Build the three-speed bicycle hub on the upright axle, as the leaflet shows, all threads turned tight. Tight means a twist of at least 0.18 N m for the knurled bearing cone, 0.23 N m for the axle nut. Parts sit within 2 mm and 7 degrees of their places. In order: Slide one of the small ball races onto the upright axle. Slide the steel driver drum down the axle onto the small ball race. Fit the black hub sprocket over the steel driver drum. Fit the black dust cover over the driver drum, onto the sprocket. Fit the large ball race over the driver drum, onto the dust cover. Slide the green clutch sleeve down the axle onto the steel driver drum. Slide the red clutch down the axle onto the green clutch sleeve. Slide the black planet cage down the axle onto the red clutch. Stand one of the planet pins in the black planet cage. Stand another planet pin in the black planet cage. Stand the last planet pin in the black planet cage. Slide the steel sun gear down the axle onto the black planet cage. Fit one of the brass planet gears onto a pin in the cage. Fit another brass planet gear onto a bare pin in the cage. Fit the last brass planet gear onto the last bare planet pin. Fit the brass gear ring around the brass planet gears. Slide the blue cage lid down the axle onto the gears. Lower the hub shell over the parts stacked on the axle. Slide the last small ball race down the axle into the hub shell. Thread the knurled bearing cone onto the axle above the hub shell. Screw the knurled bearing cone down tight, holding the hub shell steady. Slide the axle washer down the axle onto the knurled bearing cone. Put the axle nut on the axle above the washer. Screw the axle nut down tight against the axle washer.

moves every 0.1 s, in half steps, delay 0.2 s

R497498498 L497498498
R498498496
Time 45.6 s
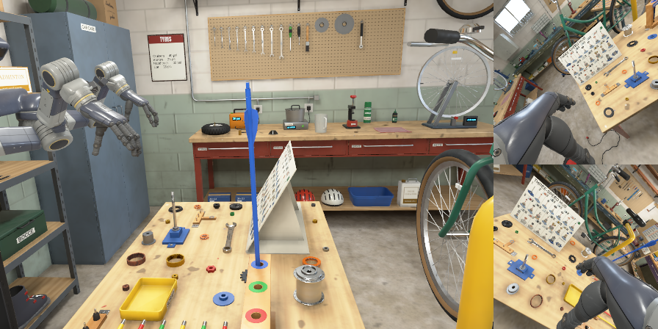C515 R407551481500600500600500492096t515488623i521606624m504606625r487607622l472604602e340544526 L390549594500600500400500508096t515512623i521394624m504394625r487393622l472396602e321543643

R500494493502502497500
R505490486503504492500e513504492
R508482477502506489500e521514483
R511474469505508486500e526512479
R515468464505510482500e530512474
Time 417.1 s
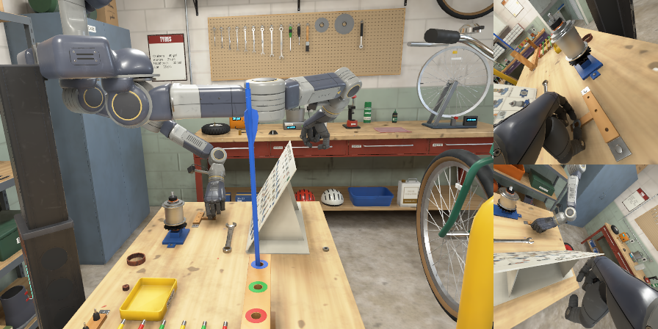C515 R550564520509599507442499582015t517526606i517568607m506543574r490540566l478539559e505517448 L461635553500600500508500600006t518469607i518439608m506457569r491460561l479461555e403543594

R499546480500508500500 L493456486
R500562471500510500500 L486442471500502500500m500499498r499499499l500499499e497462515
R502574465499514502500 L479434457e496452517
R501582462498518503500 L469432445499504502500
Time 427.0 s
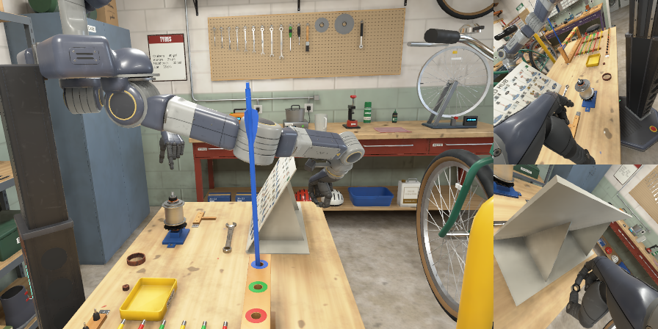C515 R550603503503600501462500593005t518532606i518560608m506545562r490543556l478542551e500538435 L418583567484598489445500583071t515512623i515396624m506456574r490460566l479461560e347503606

R491402535 L440512571497468505500e440504471
R489404534502498501500 L450510560497474505500e455506477
R488404533 L464508543498482503500e474504485
R479408531500496500500 L478504526499488502500
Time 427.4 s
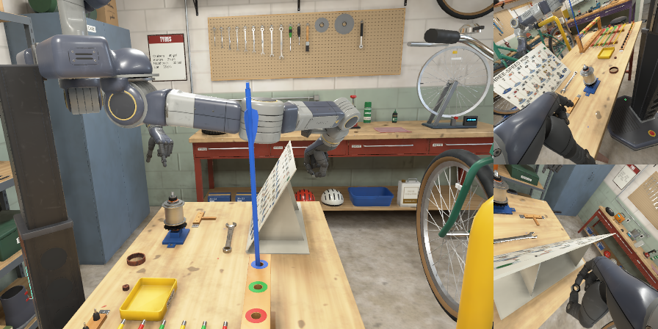C515 R548581511503600501461500592005t518532606i518560608m506545562r490543556l478542551e503527436 L405585584484597482425500567071t515512623i515396624m506456574r490460566l479461560e329503599

R455432527498488503500 L488500511
R431460521498480506500e500480500
R412482516498474506500e497488493 L499500497
R404496510496468507500
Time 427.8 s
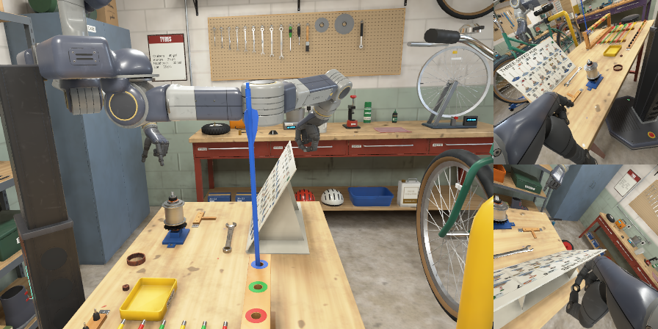C515 R540564518501600501454500589005t518532606i518560608m506545562r490543556l478542551e504519439 L400586589485597479420500560071t515512623i515396624m506456574r490460566l479461560e324504596

R403500507494466508500
R404500510494466508500
R405500508493466507500e505500521
R405500508493464507500e504496522
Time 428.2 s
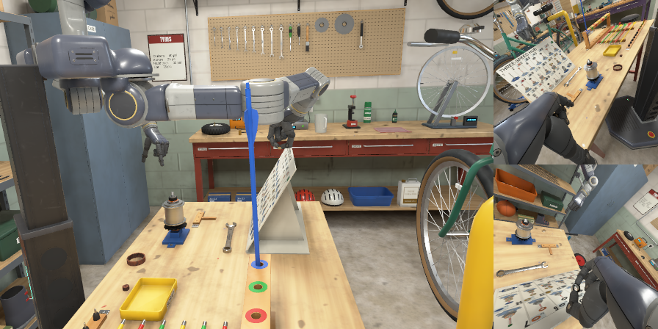C515 R517563521496600496432500573005t518532606i518560608m506545562r490543556l478542551e504518438 L401586589484597480421500561071t515512623i515396624m506456574r490460566l479461560e324504596

R405500508493464507500e505498528
R406500507494466506500e504502529
R406498507494466506500e505502535
R409498506495464504500e504500541
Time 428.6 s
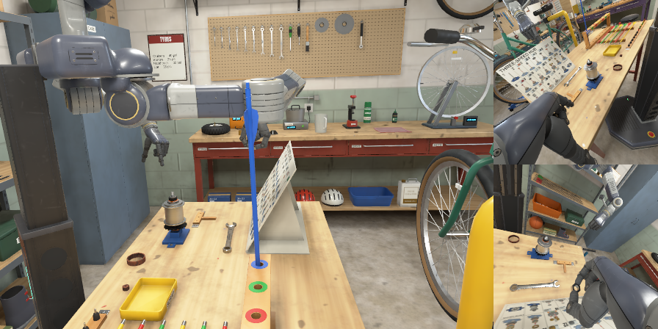C515 R499563522494599490416501555005t518532606i518560608m506545562r490543556l478542551e505517442 L401586589484597480421500561071t515512623i515396624m506456574r490460566l479461560e324504596

R411500507496464502500e502500543
R410502504496466502500e501504544
R411510503497466501500e499504548
R415518501499464502500e498508549
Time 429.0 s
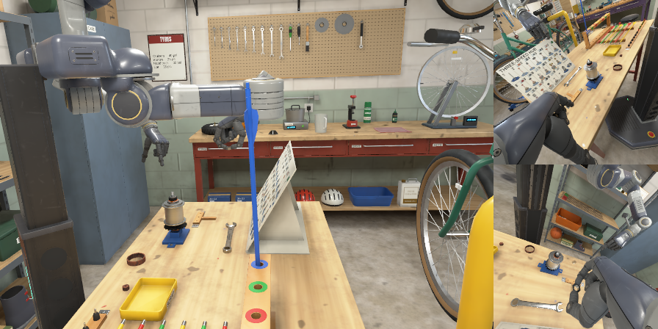C515 R479563524496599484405500530005t518532606i518560608m506545562r490543556l478542551e506517450 L401586589484597480421500561071t515512623i515396624m506456574r490460566l479461560e324504596

R416528499499464502500
R417538497499464502500
R418548496500464500500
R420556494500466500500e486524560
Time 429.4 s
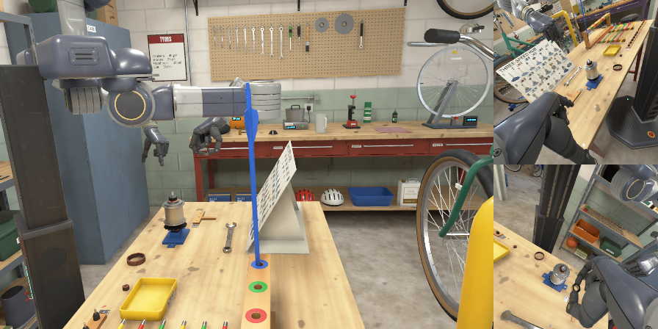C515 R458570524500598482400500499005t518532606i518560608m506545562r490543556l478542551e505521464 L400586589484597480421500561071t515512623i515396624m506456574r490460566l479461560e324504596

R422560493500466500500t499506497i502491496
R426564491500466500500 L499498497
R435560490500468500500
R446552490500474500500e474522553
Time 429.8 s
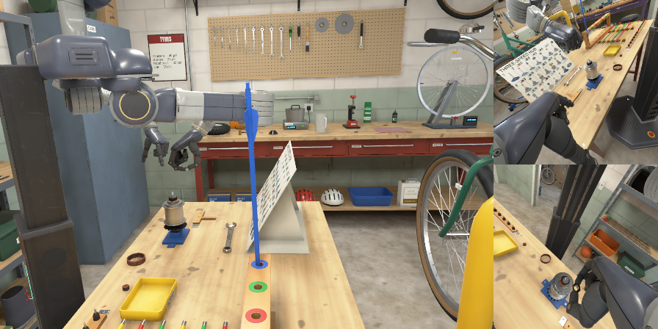C515 R442581524505598482403500476005t518532606i518560608m506545562r490543556l478542551e502525475 L400586589484597480421500561071t515512623i515396624m506456574r490460566l479461560e324504596

R461540493500482500500
R476526493502488501500
R487512494502494501500
hold
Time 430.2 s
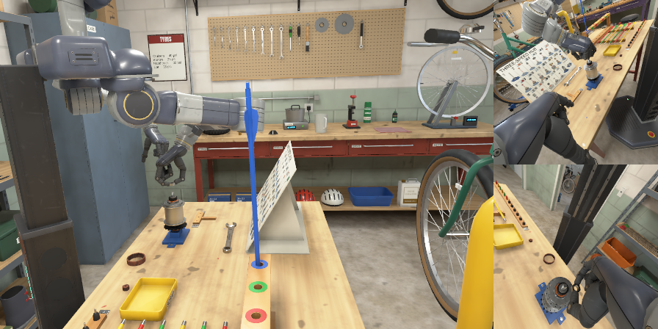C515 R432593522509598483409500458005t517533606i519560608m506545562r490543556l478542551e496532486 L400586589484597480421500561071t515512623i515396624m506456574r490460566l479461560e324504596

hold
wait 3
R502500497 L501498496
R503500495 L502498494
hold
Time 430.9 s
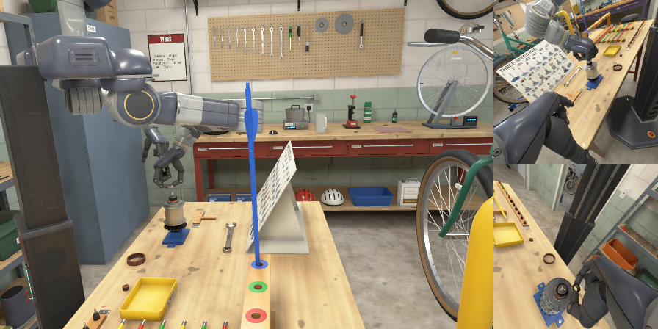C515 R431593522509598483410500457005t517533606i519560608m506545562r490543556l478542551e496532487 L400586589484597480421500561071t515512623i515396624m506456574r490460566l479461560e324504596

hold
hold
hold
hold
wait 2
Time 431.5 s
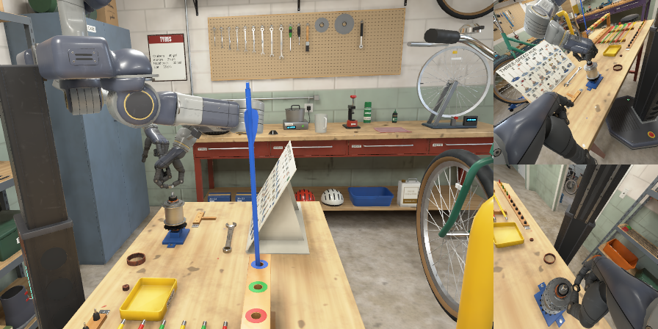C515 R432593522509598483410500457005t517533606i519560608m506545562r490543556l478542551e496532486 L401586589484597480421500561071t515512623i515396624m506456574r490460566l479461560e324504596

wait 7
Rt501506497i501491495
hold
hold
hold
hold
hold
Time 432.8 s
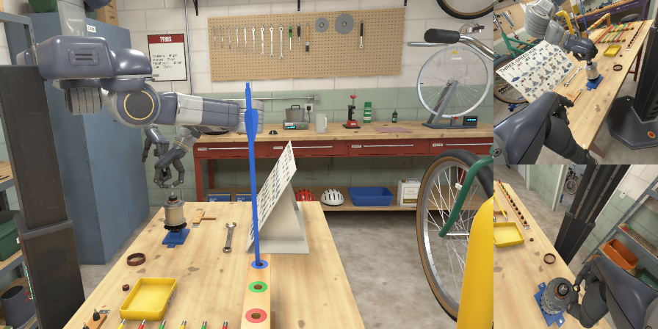C515 R432593522509598483410500457005t518532606i518560608m506545562r490543556l478542551e496532486 L401586589484597480421500561071t515512623i515396624m506456574r490460566l479461560e324504596

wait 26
R502500489498498499500
R505502482496498495500
R506504480494500494500
R508504481494502494500
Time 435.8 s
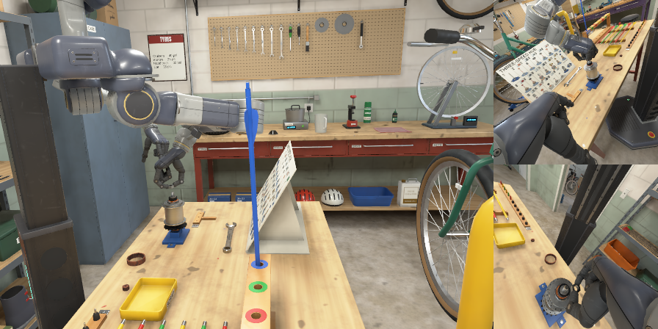C515 R432593521509598482410501456005t518532606i518560608m506545562r490543556l478542551e496532486 L401586589484597480421500561071t515512623i515396624m506456574r490460566l479461560e324504596

R506506485
R501508491
R498508496
R498508499
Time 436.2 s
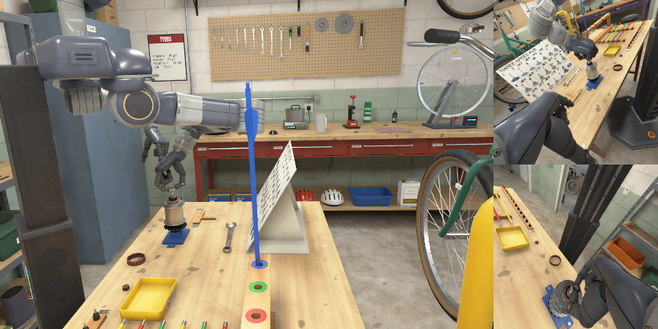C515 R433595518513597479410503457005t518532606i518560608m506545562r490543556l478542551e497532485 L401586589484597480421500561071t515512623i515396624m506456574r490460566l479461560e324504596

R499508497
R499508497
R499506497
hold
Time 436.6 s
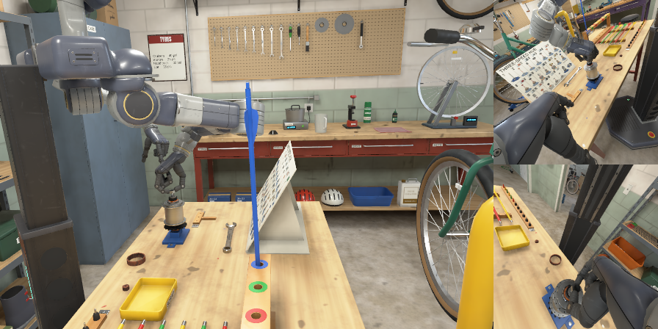C515 R433597518513597479410503457005t518532606i518560608m506545562r490543556l478542551e496533485 L401586589484597480421500561071t515512623i515396624m506456574r490460566l479461560e324504596

hold
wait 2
R499502497
R499504497
R499506497
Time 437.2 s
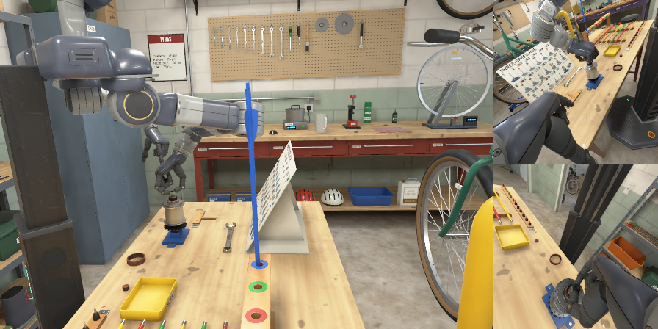C515 R433597518513597479410503457005t518532606i518560608m506545562r490543556l478542551e496534485 L401586589484597480421500561071t515512623i515396624m506456574r490460566l479461560e324504596

R499506497500504500500
R499504497500528500500e511498476
R501502496501556498500
R502502497501578498500
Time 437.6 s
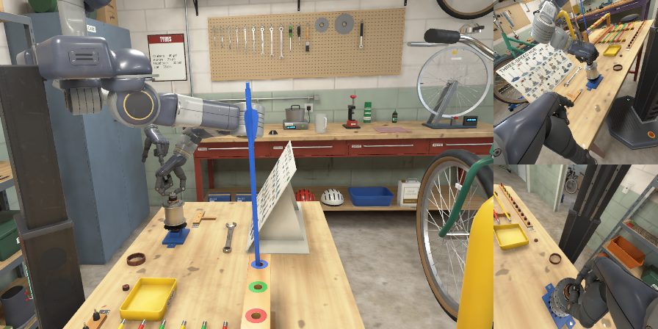C515 R433598518512597478408502461005t519532607i518560608m506545562r490543556l478542551e496535485 L401586589484597479421500561071t515512623i515396624m506456574r490460566l479461560e324504596

R503502495500590500500e527506400
R503502495500596500500
R502502494500596500500e515492396
R502502494500592500500
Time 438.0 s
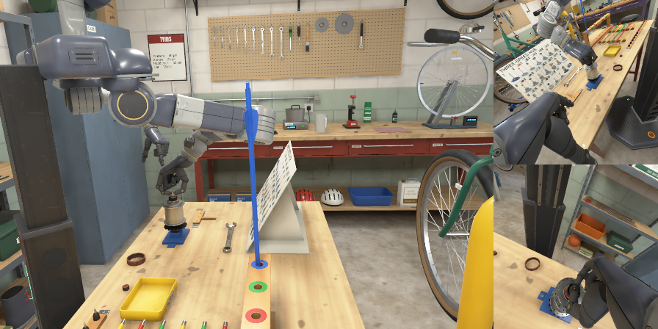C515 R433599518498597476402503520005t518532607i518560608m506545562r490543556l478542551e502535468 L401586589485597479421500561071t515512623i515396624m506456574r490460566l479461560e324504597

R503502492500590500500
R501502491500584500500
R500502490498576499500
R498502489498570499500e482540444
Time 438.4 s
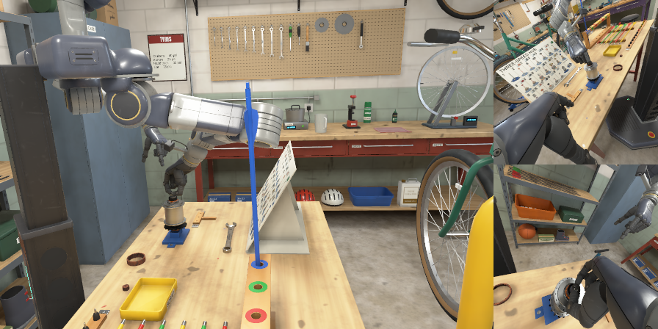C515 R433599518483597483438503579005t518532606i518560608m506545562r490543556l478542551e504532448 L401586589485597479421500561071t515512623i515396624m506456574r490460566l479461560e324504597

R497502491500568500500
R498500492500562500500
R497500493500538500500
hold
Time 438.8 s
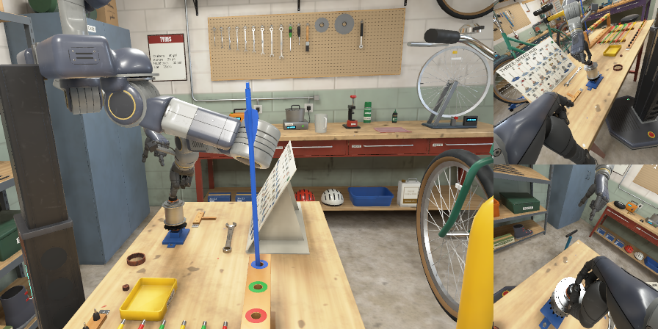C515 R433599518476597495491503600005t518533606i518561608m506545562r490543556l478542551e497545432 L401586589484597479421500561071t515512623i515396624m506456574r490460566l479461560e325504597

hold
hold
hold
hold
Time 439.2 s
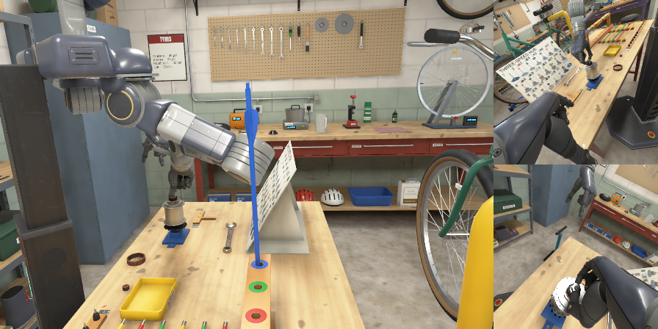C515 R433599518476597496497503600005t517533606i518560608m506545562r490543556l478542551e496548431 L401586589484597480421500561071t515512623i515396624m506456574r490460566l479461560e325504597

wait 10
Rt501503499i501494497
R496500495500496500500t500501500i500499500
Rt500499500i500501500
R496502495501494496500t500497501i500503500
R496504495506484473500t500496500i500504500
R497504498511474452500t500493500i499507500m500499502r500499501l500499501
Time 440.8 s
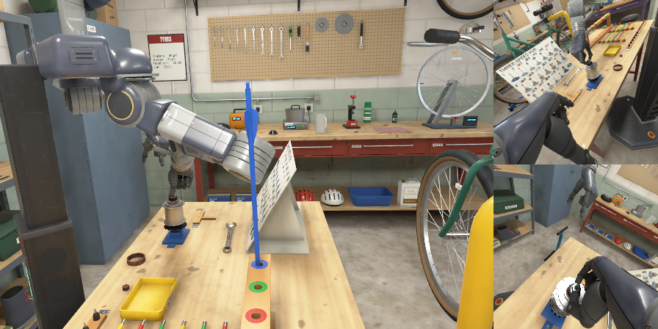C515 R433599518476597496495503600006t517532606i518561609m506545562r490543556l478542551e496547431 L401586589484597480421500561071t515512623i515396624m506456574r490460566l479461560e325504597

R497500501509470465500t500495499i499506499m500499506r500499502
R500500500503472488500t500504500i500494499m500499512r500497510l501497509
R501500498501484498500t500505500i501494499
R502500497500498500500
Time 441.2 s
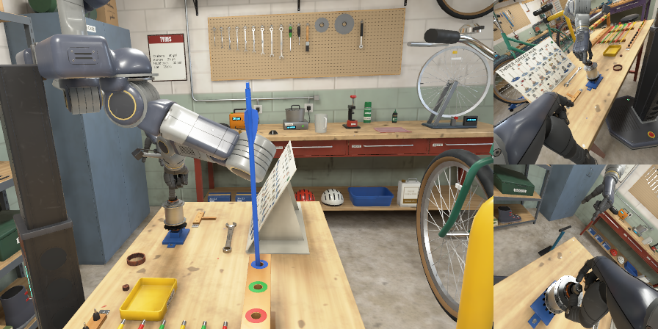C515 R433599518499600500479500598015t517526606i517568608m506544564r490542557l478541551e498547439 L401586589484597480421500561071t515512623i515396624m506456574r490460566l479461560e325504597

Rt500503500i500495500
R499498497500506500500t500501500i500499500e502502501
R498498496502514501500t500501500i500500499
R498500496502520501500t500499499i500497498
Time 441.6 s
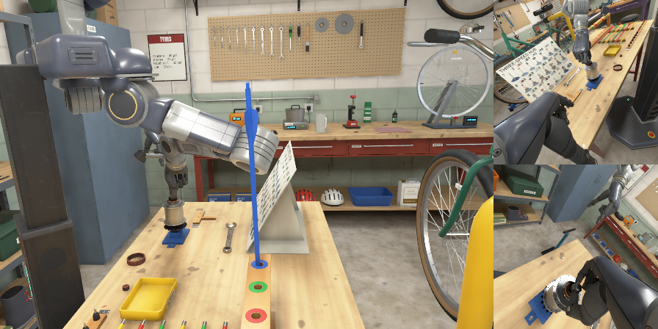C515 R434599518500600500473501596007t517531606i518562608m507544574r490540566l479539560e499545440 L401586589484597480421500561071t515512623i515396624m506456574r490460566l479461560e325504597

R499500497500522500500t501503498i501493497m500500498r500501498l500501498
R499500497500522500500t501507496i502490496m500500497r500500497l501500497
R499498497500514500500t501508496i502490495m500500497
Rt501509497i502490496m500500497r500500497l501501497
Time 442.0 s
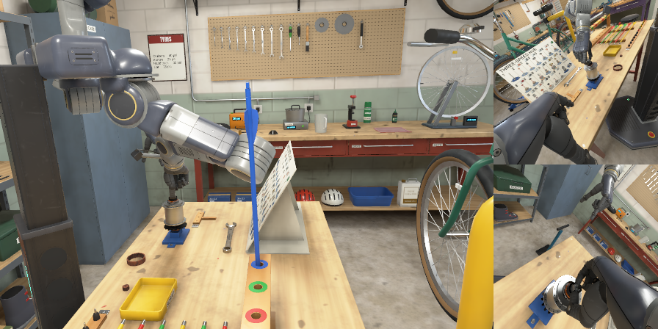C515 R434599518500600500486500599006t517531606i518561607m507544574r490540566l479539559e497551439 L401586589484597480421500561071t515512623i515396624m506456574r490460566l479461560e325504597

Rt500507498i501491497m500500497r500500497l501500497
Rt501503499i501495498m500500497
Rt500502499m500500497r500500497l500500498
Rt501503498m500500497l500500498
